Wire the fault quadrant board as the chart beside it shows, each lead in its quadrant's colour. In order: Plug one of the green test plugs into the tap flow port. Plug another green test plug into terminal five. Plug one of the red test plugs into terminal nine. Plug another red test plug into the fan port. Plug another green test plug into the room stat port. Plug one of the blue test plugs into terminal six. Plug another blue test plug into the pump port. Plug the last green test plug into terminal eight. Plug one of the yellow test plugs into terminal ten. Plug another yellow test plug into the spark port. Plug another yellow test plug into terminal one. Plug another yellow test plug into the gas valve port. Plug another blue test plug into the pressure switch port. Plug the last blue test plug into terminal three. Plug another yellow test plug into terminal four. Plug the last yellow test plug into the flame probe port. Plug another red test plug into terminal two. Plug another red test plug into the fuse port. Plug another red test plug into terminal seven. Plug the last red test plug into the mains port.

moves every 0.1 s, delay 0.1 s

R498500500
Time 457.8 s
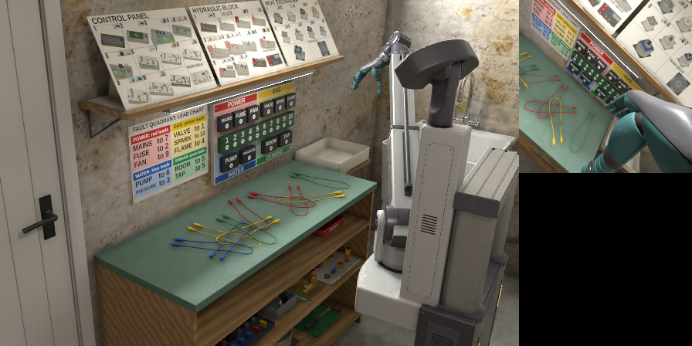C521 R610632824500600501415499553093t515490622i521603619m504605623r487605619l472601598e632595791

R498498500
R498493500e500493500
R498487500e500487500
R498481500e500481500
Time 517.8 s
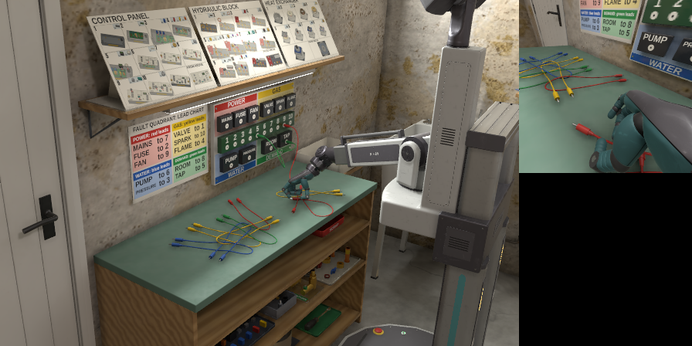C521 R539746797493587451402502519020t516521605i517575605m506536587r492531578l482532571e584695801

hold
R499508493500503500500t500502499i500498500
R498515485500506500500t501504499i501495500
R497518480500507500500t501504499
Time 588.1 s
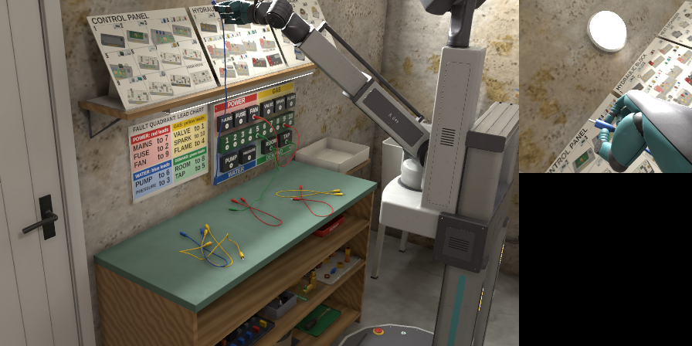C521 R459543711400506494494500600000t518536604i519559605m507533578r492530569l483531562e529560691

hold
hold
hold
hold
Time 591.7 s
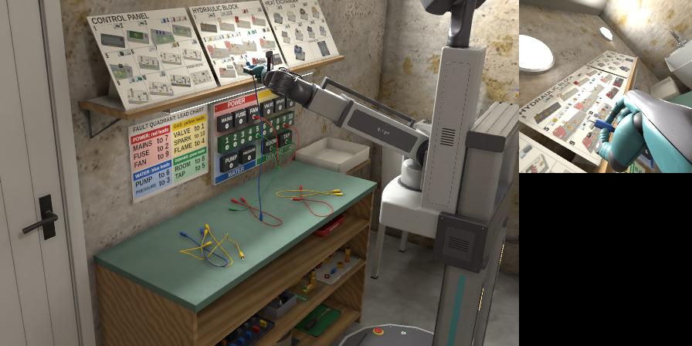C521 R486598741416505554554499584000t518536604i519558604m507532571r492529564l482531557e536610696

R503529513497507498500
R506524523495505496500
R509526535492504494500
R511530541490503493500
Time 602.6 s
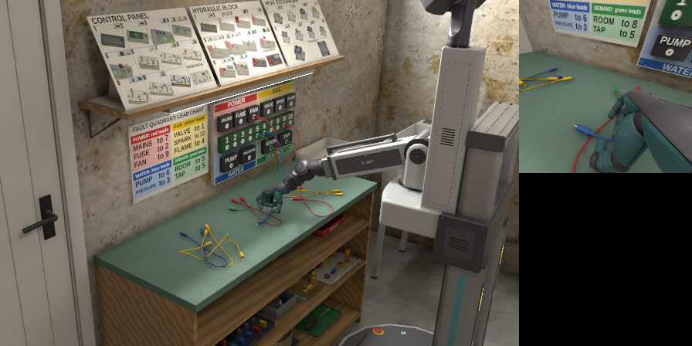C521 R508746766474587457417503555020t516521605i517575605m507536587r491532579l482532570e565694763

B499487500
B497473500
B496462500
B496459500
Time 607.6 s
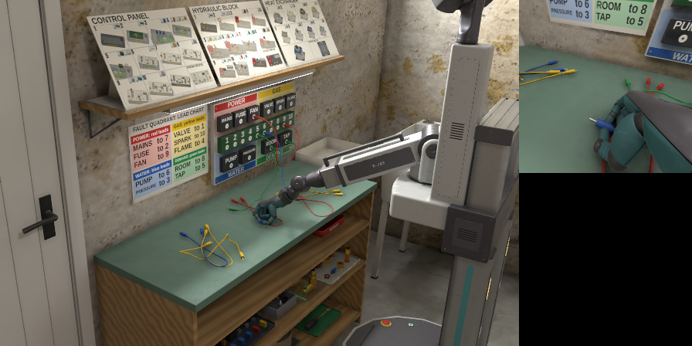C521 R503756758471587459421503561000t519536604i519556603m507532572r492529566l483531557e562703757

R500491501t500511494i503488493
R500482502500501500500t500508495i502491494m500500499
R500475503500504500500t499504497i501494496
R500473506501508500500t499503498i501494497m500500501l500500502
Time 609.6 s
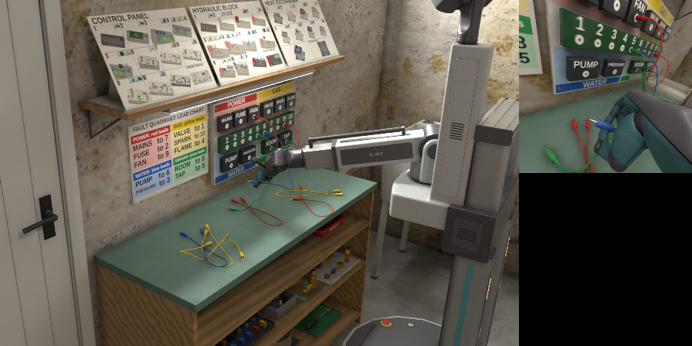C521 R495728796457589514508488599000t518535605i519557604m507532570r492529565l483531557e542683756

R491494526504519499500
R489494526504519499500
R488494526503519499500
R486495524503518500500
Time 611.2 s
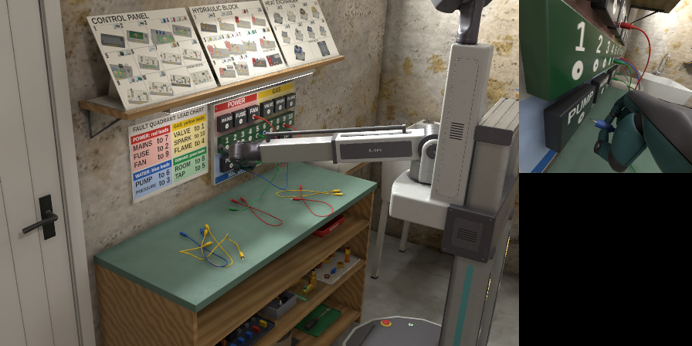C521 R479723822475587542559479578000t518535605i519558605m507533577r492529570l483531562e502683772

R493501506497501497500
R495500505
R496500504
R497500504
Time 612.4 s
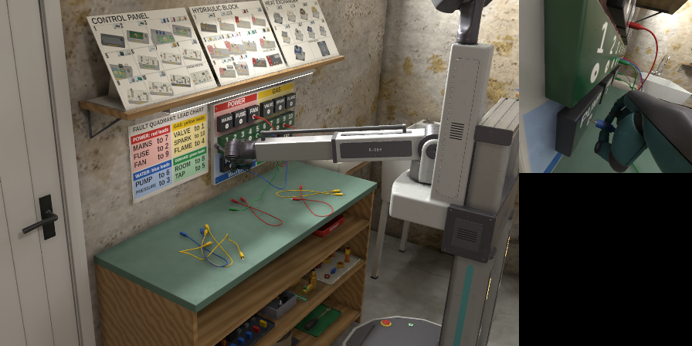C521 R476724824478589540560480578000t518535605i520558604m507533574r492529567l483531560e498682775

R502497499500500499500t500504498i500494497m500500498
R500497500t500503498i500495497m500500502r499500500l501500502
R498499502m499500504r499500502l501500504
R498500503m499501505r499500503
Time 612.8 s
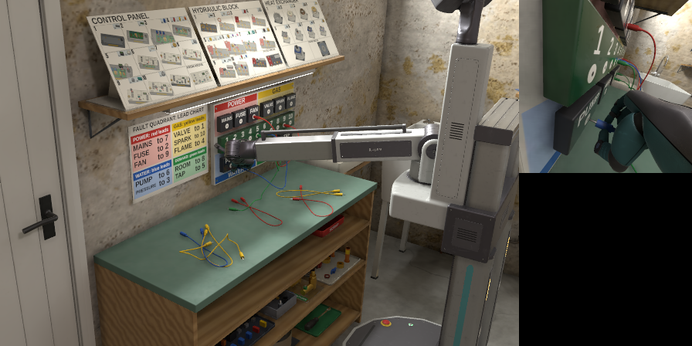C521 R477723824479589540559479578000t518535605i519558604m507532571r492529564l483531558e498682774

R498500503m500501504r500501502l501500504
R498500503
Rr500500501
Ri501494497r499500499
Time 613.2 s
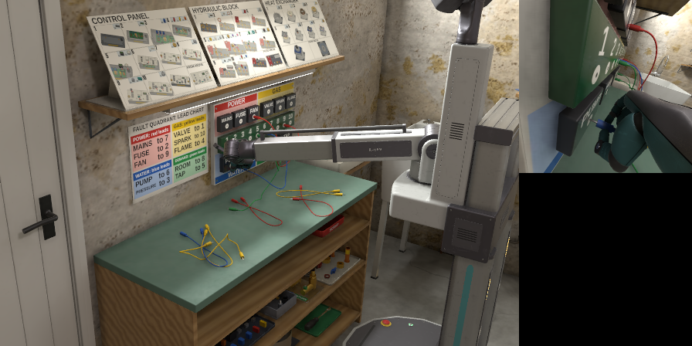C521 R476723824479589540559479578000t517535605i519558604m507533576r492530569l483531562e497682774

Rt501504497i501493496m500500499r499500498l501501500
Rt502505497i502492496m500500498r500500497l501500498
R500500500t502506497m500499496r500499496l501500497
R502500499m500499496r500500496l501500497
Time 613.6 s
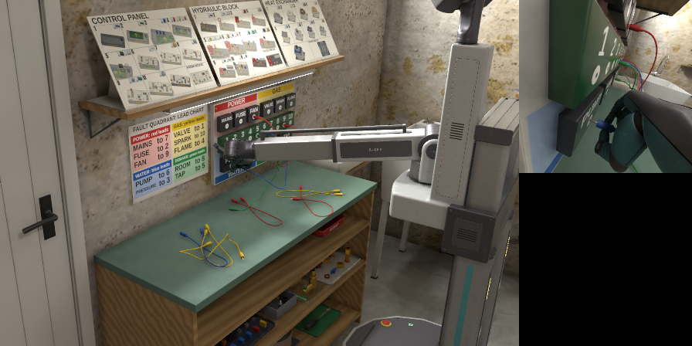C521 R476723824479589540559479578000t517536604i519558604m507533575r492530568l483531561e497682775

R503501499m500500496r500500496
R504503502t500505497i500493496m500500497
Rt500503498i500495497m499500500l501500501
R500501503m500500503r499500501l501500503
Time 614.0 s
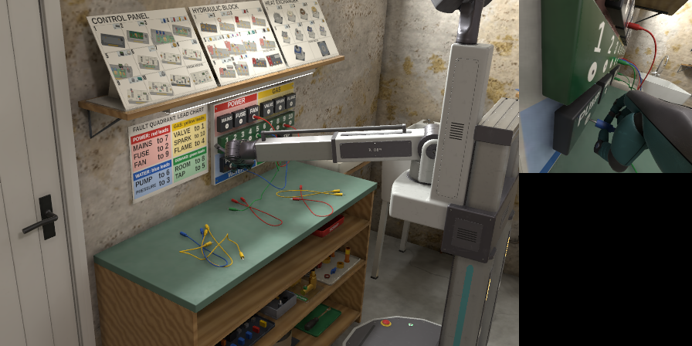C521 R477724824479589540559479578000t518535605i519558604m507533571r492529565l483531558e498682774

R498500503m500501505r499500502l501500504
R497500504m500501505r499500503
Rl501501503
hold
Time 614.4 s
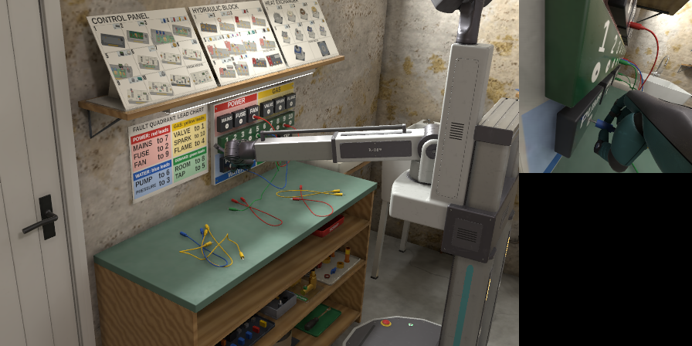C521 R476724825479589540559479578000t518535605i519558604m507533576r492529568l483531561e497683775

hold
R497499501
R495498502t501505496i501493496m500500501l501500502
R493498503t501509495i501490494m500500499r500500498l501500500
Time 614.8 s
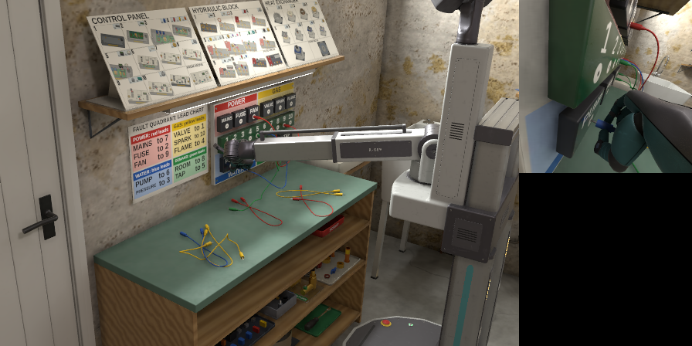C521 R476724825479589540559479578000t518535605i519558604m507533577r492529569l483531562e497682775

R492499504t502512492i503486491m500499497r500500497l501500498
R492500505t501514492i503485490m500499496r500499496l501500497
R493500506t502515490i504483488m500499496r500500496l501500497
R492500506t503517490i504482487m500500496r500500496
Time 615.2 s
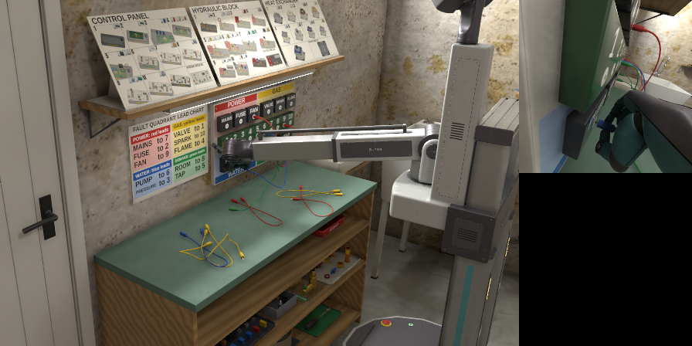C521 R474723826479589540560479577000t516537604i519558604m507533574r492529567l483531559e495682776

R491501505t504518488i504481485
Rt505518489r500500497l500500499
Rm500500499
hold
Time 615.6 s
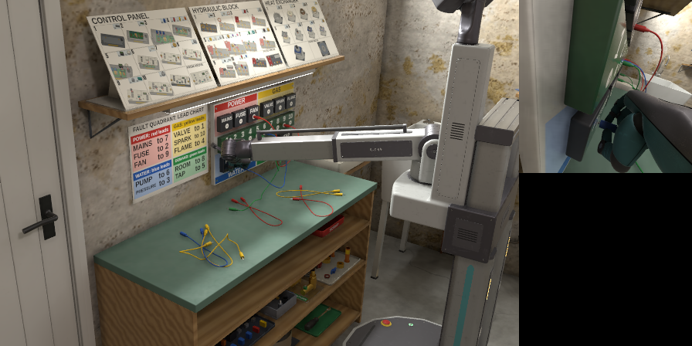C521 R473724827479589541560479577000t514538602i519558604m507533571r492529564l483531557e494683777

hold
R494501502
R494502502
R494501501
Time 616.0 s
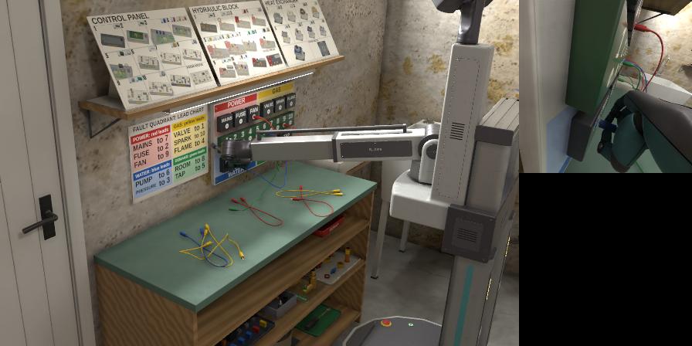C521 R473724827478589541560479577000t515538603i519558604m507533570r492529564l482531557e494683777

R495499501
R496500502
R497501503
hold
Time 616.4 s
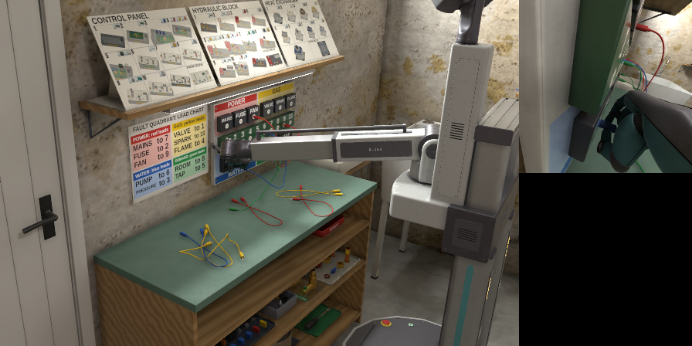C521 R472724827478589541560479577000t515538603i519558604m507533570r492529564l482531557e493683777

R496499502
hold
hold
hold
R498500500t503509495i502489493
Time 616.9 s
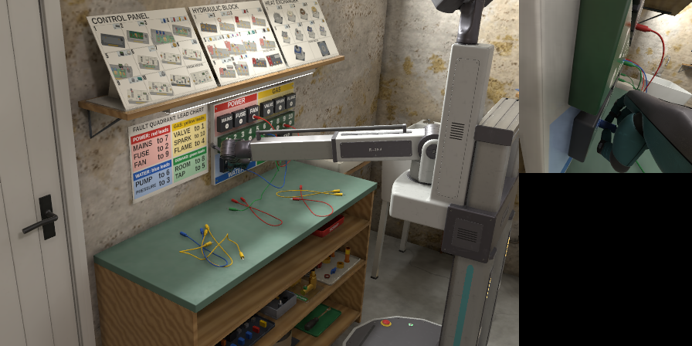C521 R472724827479589541560479577000t515538603i519558604m507533570r492529564l482531557e493683777

R499500499t500501500i500500499r500500501
R499500499t500499500i500501500r500499500
Rr500500499
Rt500498500i500499500r500500499
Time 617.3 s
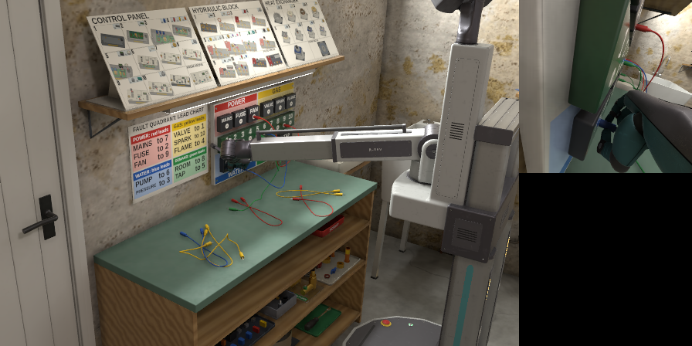C521 R472724827479589540559479578000t515537604i519561605m507533570r492529564l482531557e493683777

Rt500498500i500499500
Rt500494500i500503500m500500501r500500501l500500501
Rt501493502i499506500m500501508r499500503l500500502
Rt502496501i499506500m500501511r499501509l500501509
R501499501i499503500m499502511r499501507l500500506
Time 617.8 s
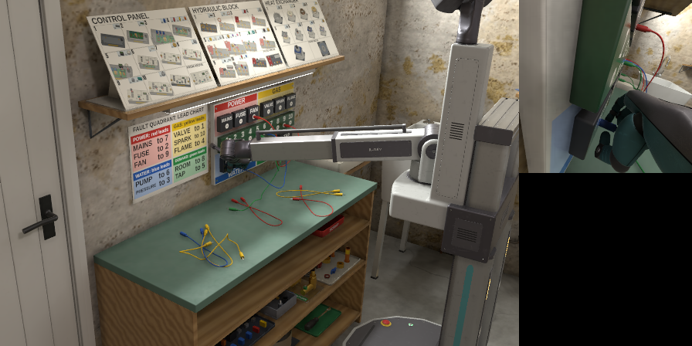C521 R472724826479589540559479578002t515531604i519564605m507533572r492529565l482531557e493683777

R501498500t502498499i500502500m499503508l500501509
R502495499t500495499i499504500m499503506r500501503
R504491496t500492502i499507500m500501503r500501503l500501506
R509488492t499493502i499507500m500501502r500501503
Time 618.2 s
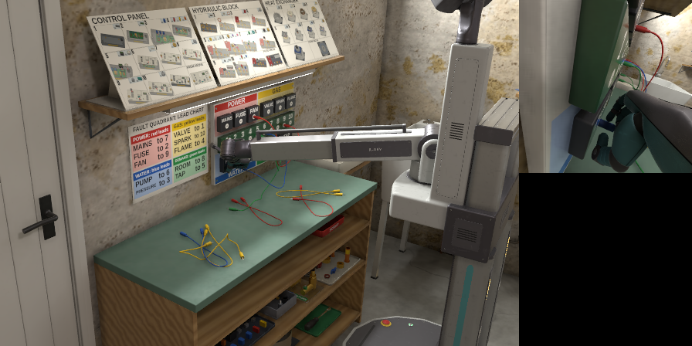C521 R472723826479589540559479578009t517528604i518569605m506536584r492530573l482531566e494682776

R514487487t500495501r500501503
R518489481499499501500m500500501
R518494474498496502500m500500501
R515503467497493504500
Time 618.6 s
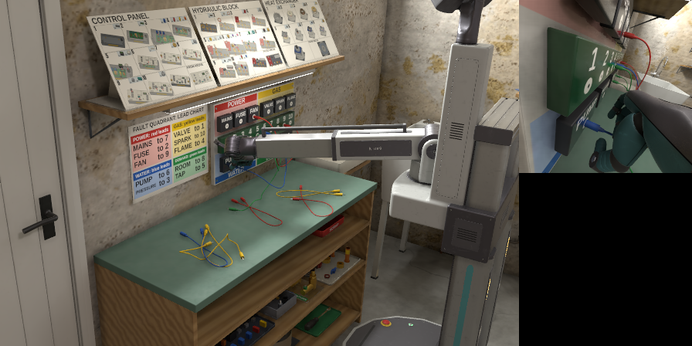C521 R478718820478589540559480578020t517521605i517575605m506536586r492531578l482532570e499677771

R511514464496491505500
R506525464496490505500
R502532465495490505500
R500536467494489506500
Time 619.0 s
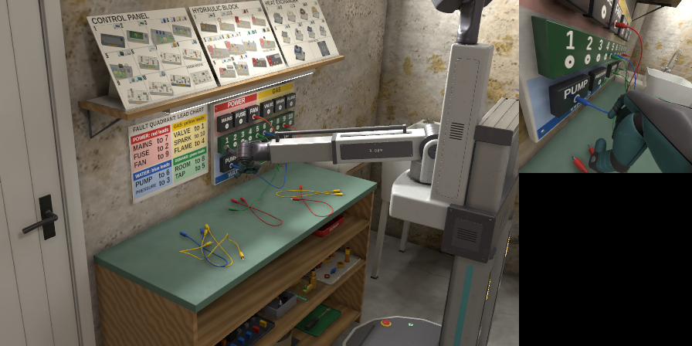C521 R482723805468589532550487586021t517520605i517576605m506536587r492531578l482532570e512680759

R500537469494489506500
R501537471494490505500
R500533474494491505500
R500524481495493504500
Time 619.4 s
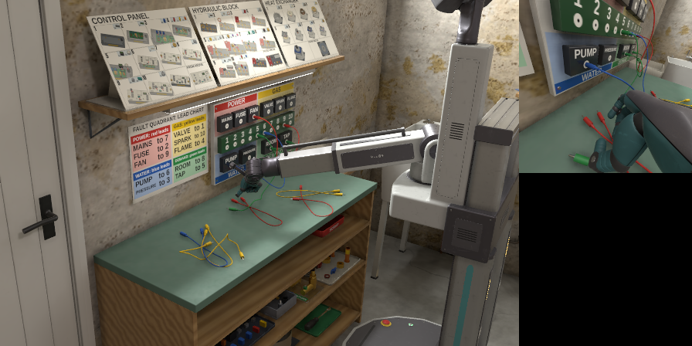C521 R482739790456588520537497593021t517520605i517576605m506536587r492531578l482532570e520691750

R500515489497495502500
R500506495
hold
R500500501
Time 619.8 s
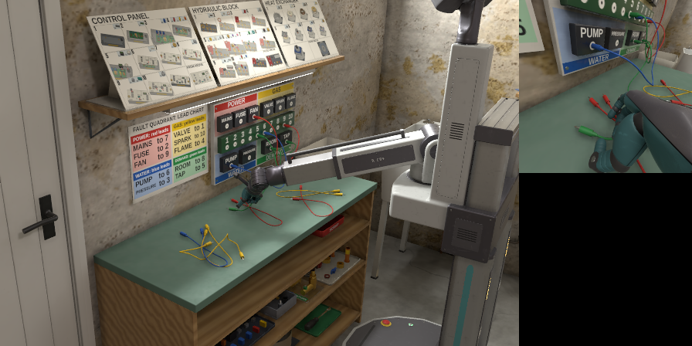C521 R481746784452587513530503595021t517520605i517576605m506536587r492531578l482532570e524696747

hold
R497504502t500503499i500497500
R491510504t500505499i500495500
R486516506i500495500
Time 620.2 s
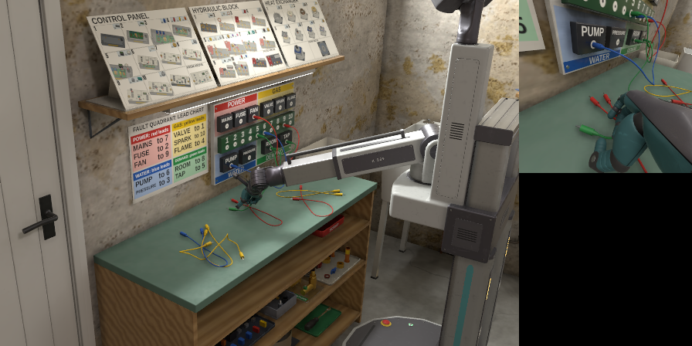C521 R480747784452587513530503595019t517522605i517574606m506536587r492531578l482532570e524697748

R484517507499499501500t501504500i501495500
R486515506i501495500
R490512505i501495499
R494510503t500502499i501495499
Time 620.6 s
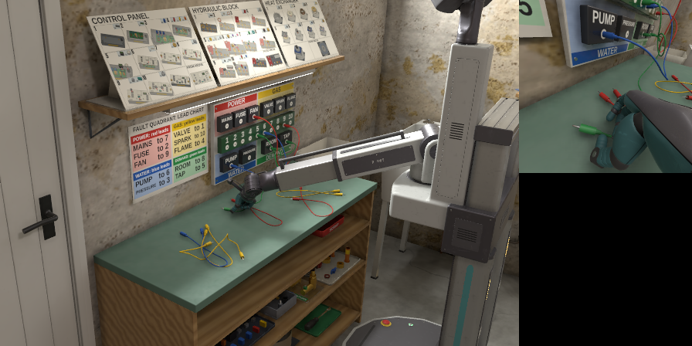C521 R474754786451586511529504596011t518526605i518568606m506536587r492531578l482532570e518703750

R498508502t499503499i500495499
R500506502t499503499i500495499
R500506501500500500500t500503500i500496500
Rt500503500i500497500
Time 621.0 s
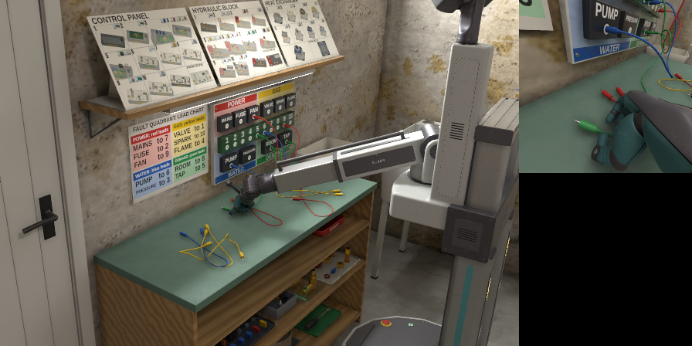C521 R473756787451586512529503596005t518529603i519562603m506536587r492531578l482532570e516706751

Rt499504501i500497501
Rt499504501i500497501
R499503501t499504501i500497501
Rt499505501i501496500
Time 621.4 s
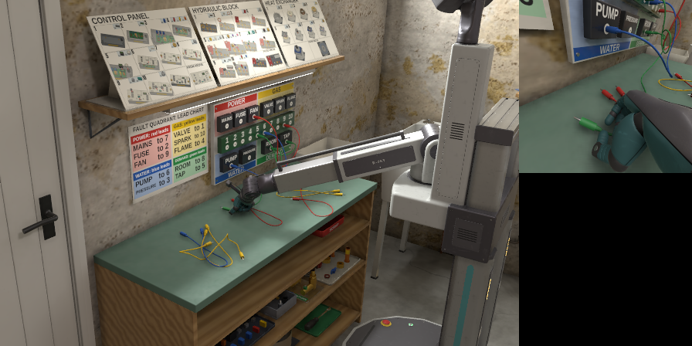C521 R473756787451586512529503596000t519532604i519558603m506536587r492531578l482532570e516706750

Rt499505500i501496499
R500503502i501496499
Rt499504500i501496498
Rt499504501i501496499
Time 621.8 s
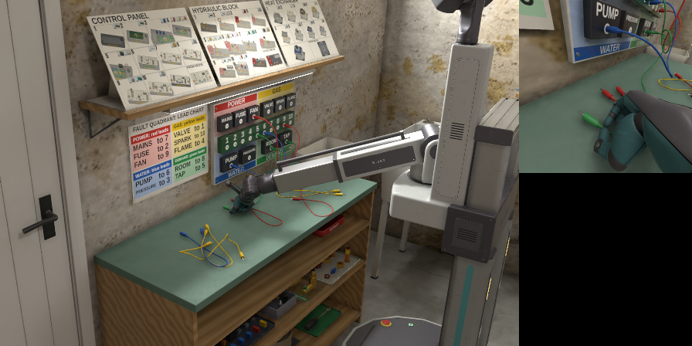C521 R473756786451587512529503596000t519537603i520553602m506536587r492531578l482532570e516706750

Rt499504501i500497499
Rt499502500i500499499
R500502502t499503498i500497497
R500500502t499499500i500503500
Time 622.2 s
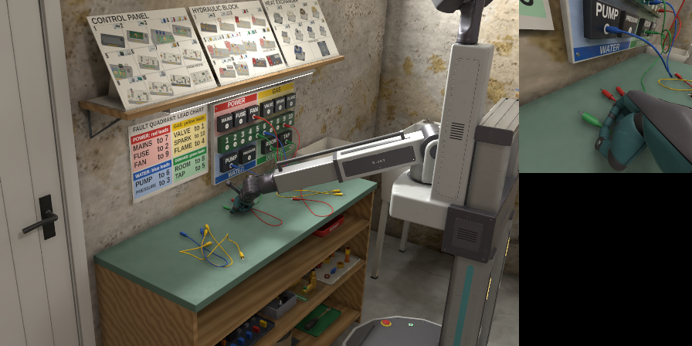C521 R473756786451586512529503596000t519539604i520551602m506536587r492531578l482532570e516706750

R500498502t498494500i498510502
R500497502t498491501i498514504
Rt500492501i498511503
R500498501
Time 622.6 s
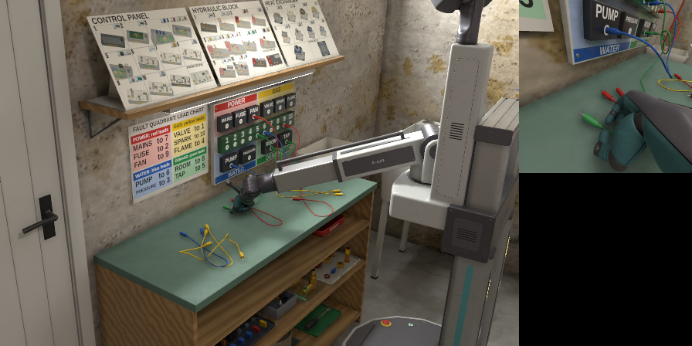C521 R473756787451586512529503596002t517532604i519562605m506536587r492531578l482532570e516705750

R500498501
hold
hold
R500496501
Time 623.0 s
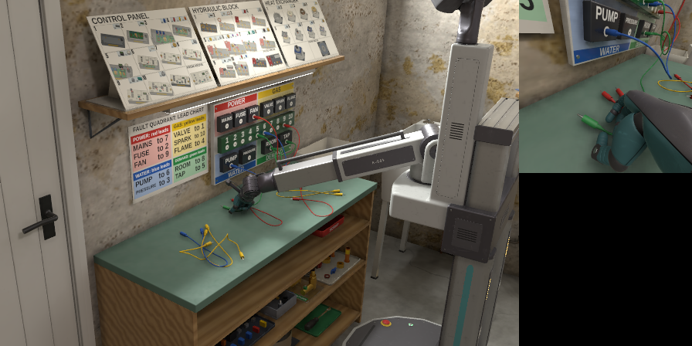C521 R473755787451586512529503596006t518530604i518565605m506536587r492531578l482532570e516704750

R500493501t499496500i499504500
R501489500500502500500t499493500i499507500
R501487499500505500500t499492502i499509500
R501485497500509500500t499494501
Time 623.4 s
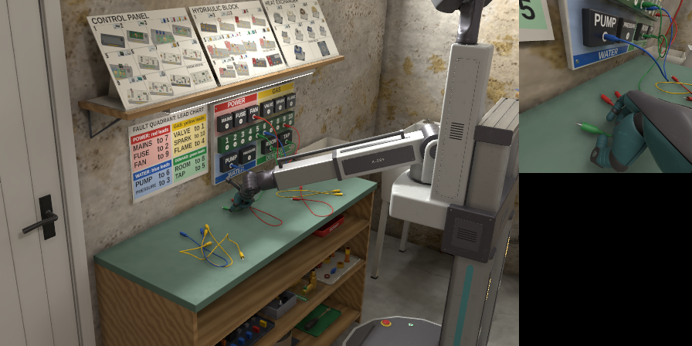C521 R473751787451586513531503595014t517525604i517570605m506536587r492531578l482532570e516702750

R502486496500511500500
R502489496500510500500
R501493497500508500500
R501496499
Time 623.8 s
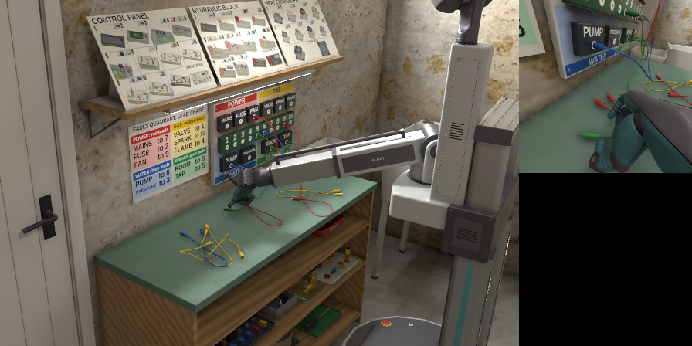C521 R474746785454586520544503590020t517520605i517575605m506536587r492531578l482532570e512697747

hold
hold
hold
R497504503500495499500t500503499i500496500
R493508504500490499500t500504499i500495500
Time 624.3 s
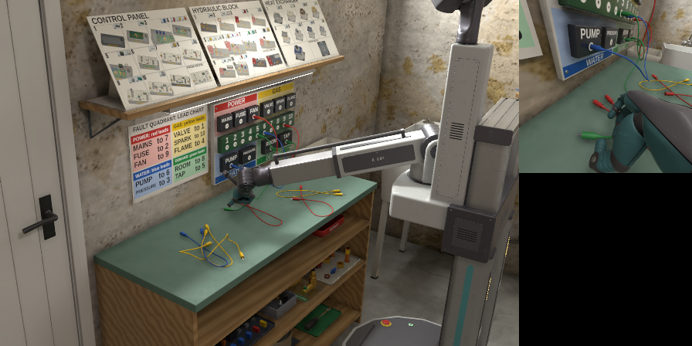C521 R474746785454586521546503589020t517520605i517575605m506536587r492531578l482532570e511697746

R491510505500486500500i500495500
R491511505500484500500t501504499i501495500
R492512504500486500500i501495499
R493513503500489500500t501503500
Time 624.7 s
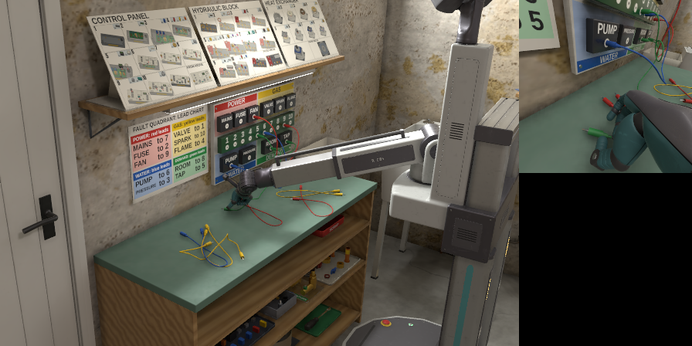C521 R471750786452587512529502596014t517524604i517570606m506536587r492531578l482532570e514700750

R495513503t500503500i500498500
R496511502t500503500
R498507501t500503498i500495498m500500499r500500499
Rt500499500i500499500m500501500r499500500
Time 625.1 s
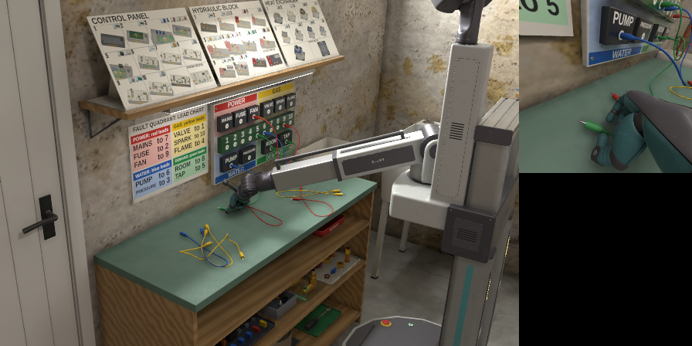C521 R468755787451587508519502598008t517528604i518566605m506536587r492531578l482532570e514704752

Rt500501500i500498499m500500499
Rt500500501i500502501m500500501
Rl501501501
R500501501t500501500i500499500
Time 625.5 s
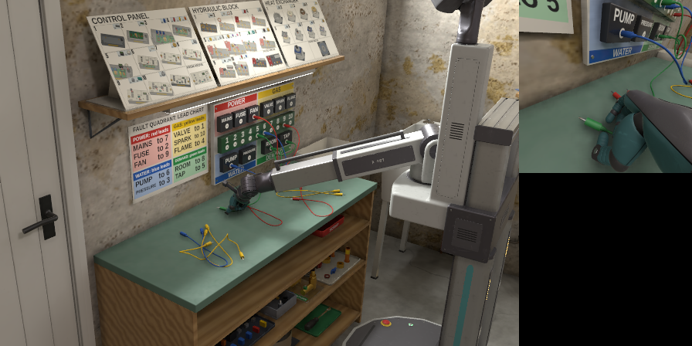C521 R468756787451587508519502598006t517530604i518564604m506536586r491531578l481532570e514705752

R500504501500499500500t500504500i500495499
R500507501t500505500
R500507501i500496500
Ri500496500
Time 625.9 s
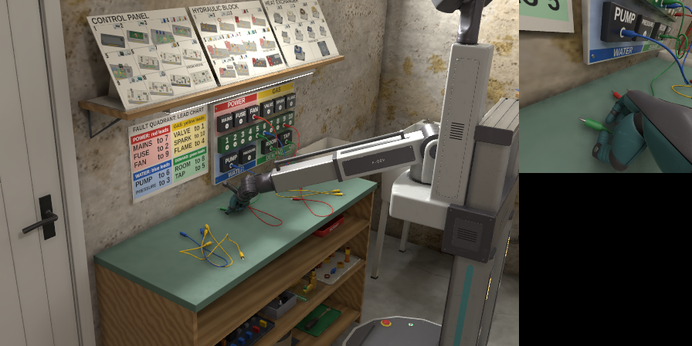C521 R468756787451587507519502598001t518532604i519561604m506536587r491532578l482532570e514706752

R499505502
R499503502t498503501i500496500
Rt498503501i500496500
Rt499504500i501496499
